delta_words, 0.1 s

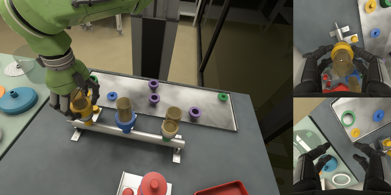R -303 372 465, 0 100 0, 76 0 -65, 60, tips 19 -37 146, 18 38 146, -18 38 146, -18 -38 146. L -172 364 275, 1 100 0, 52 0 86, 42, tips 19 29 146, 18 -29 146, -18 -28 146, -18 29 146. Base. Camera 518, 3 76 65, 100 -4 0

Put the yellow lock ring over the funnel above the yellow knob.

R right 0 close 1t500501500i500500500m500500500r500500500 L down 12 away 1 tipaway 0 close 14t500489497i500517495m500516495r500484496 B500500500
